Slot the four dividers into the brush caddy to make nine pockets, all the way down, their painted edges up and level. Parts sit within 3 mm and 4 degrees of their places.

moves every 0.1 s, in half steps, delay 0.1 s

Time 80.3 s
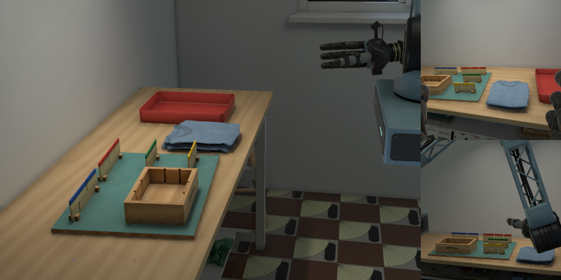C520 R596612723401508493495513599152t500408676i530590678m500590678r470590678e652501682

hold
Ri500503499r500503499
Ri500513494r500513494
Ri500520490r500520490
Ri500528483r500528483
Ri500522485r500522485
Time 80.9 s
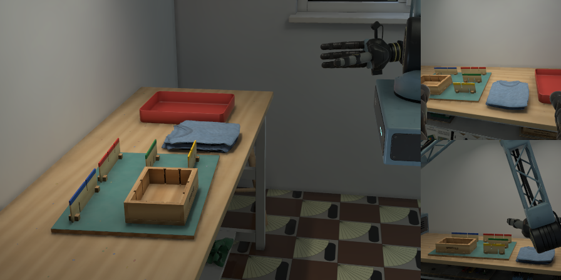C520 R596612723401508493495513599152t500408676i530611668m500590678r470611668e652501682

Ri500512491r500512491
Ri500505495r500505495
Ri500503497r500503497
Rt500496498i500500499m500498500r500500499
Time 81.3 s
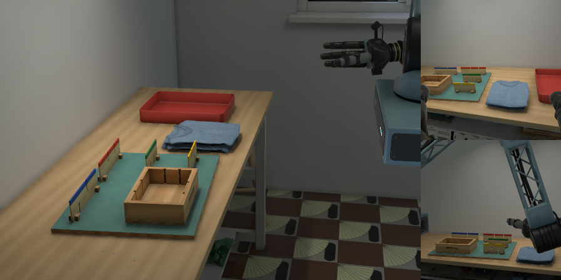C520 R596612723401508493495513599152t500407676i530623658m500590678r470623658e652501682

Rt500493495i500489508m500500499r500489508
Rt500498499i500489508m500487504r500489508
Rt500519508i500489508m500487504r500489508
Rt500519508i500489507m500487504r500489507
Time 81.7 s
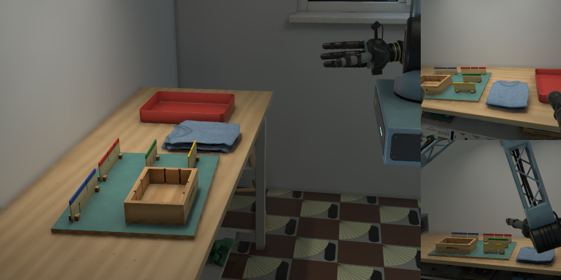C520 R596612723401508493495513599151t500406675i530613666m500581681r470613666e652501682

Rt500519507i500488507m500487503r500488507
Rt500516505i500488507m500487503r500488507
Rt500514503i500488506m500487502r500488506
Rt500511503i500488506m500487502r500488506
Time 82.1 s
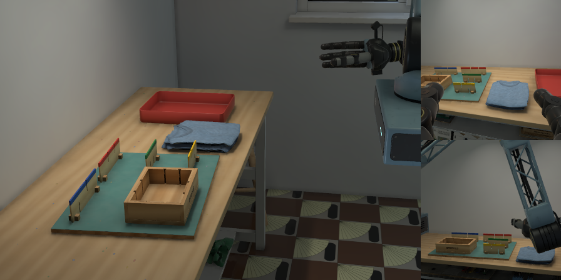C520 R596612723401508493495513599114t500428683i530599674m500566684r470599674e652501682

Rt500508501i500488505m500487501r500488505
Rt500507501i500487505m500487501r500487505
Rt500505500i500489504m500487500r500489504
Rt500505500i500491503m500488500r500491503
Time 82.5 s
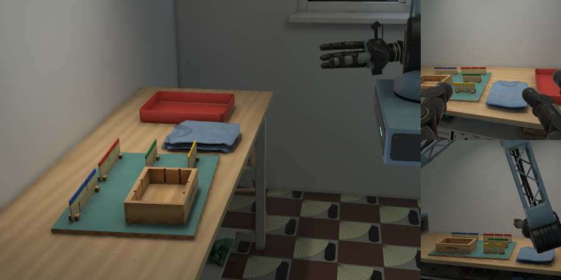C520 R596612723401508493495513599089t500437685i530584680m500550686r470584680e652501682

Rt500505500i500493501m500491499r500493501
R485502496497500496500t500506500m500493499
R462506487492502489500t500506500i500496500m500495499r500496500
R430508478485504482500t500506500i500495500m500496499r500495500
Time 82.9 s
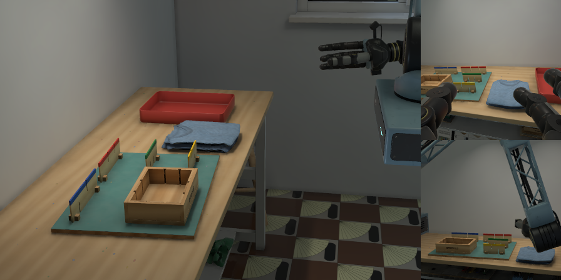C520 R593613722401511494496516599074t500443685i530576681m500540684r470576681e649499681

R405512469480508475500t500505499i500495500m500496498r500495501
R388516467477510469500t500506499i500495500m500496498r500495500e414438464
R378518463477512465500t500506499i500495500m500496499r500495500e409436456
R375516461477514465500t500507498i500495500m500496498r500496500e404438451
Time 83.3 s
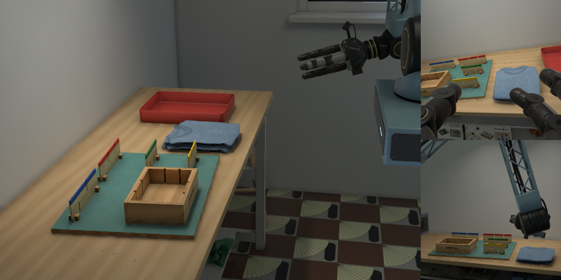C520 R571616716404529497507531595062t500449684i530570681m500535682r470570682e633488675

R373516461477516465500t500507498i500495500m500496498r500496500e401440445
R373518461477518465500t500508498i500495500m500497498r500496500e405446441
R375518461479520465500t500508498i500495500m500496498r500496500e406452438
R375518461481522464500t500508497i500496500m500496498r500496499e410458438
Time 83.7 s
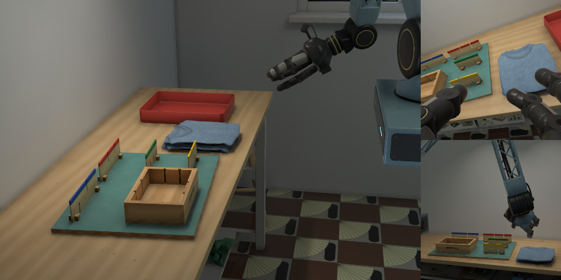C520 R545621708414551502527542586049t500458681i530564681m500530680r470565682e613478664

R373518461481524466500t500508497i500496499m500496498r500496499
R373518461483526466500t500508497i500496499r500496499
R373516461483526468500t500508496i500496499r500496499
R393514469488522473500i500496499r500495499
